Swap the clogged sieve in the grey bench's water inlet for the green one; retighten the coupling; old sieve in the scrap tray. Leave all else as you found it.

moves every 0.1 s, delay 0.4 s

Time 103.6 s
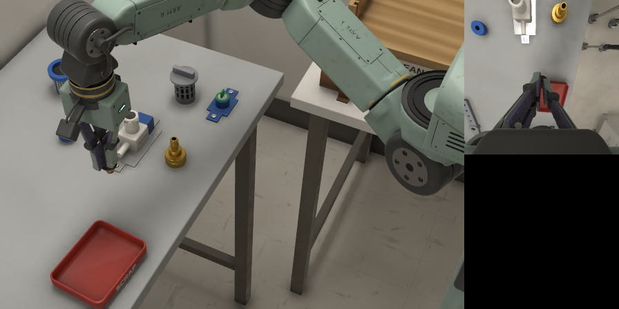C548 R452710430500600500591500459003e517669490

R498533478
R499528490
R500519497
R500509500
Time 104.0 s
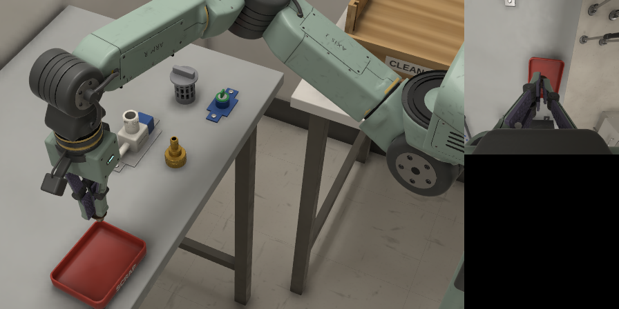C548 R450717411500600501591500459003e508670479

hold
hold
hold
hold
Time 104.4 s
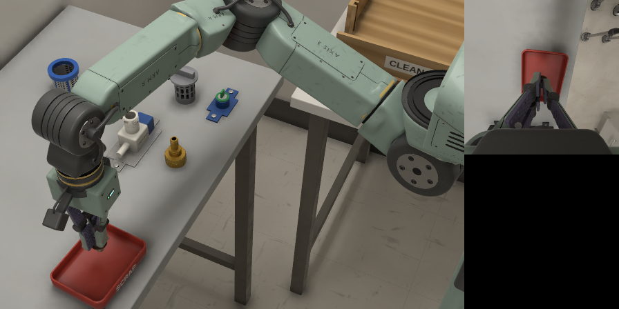C548 R450725409500600500591500459003e506674479

R500505500
R500511500
R500516500
R500517500
R500514500
R500510500
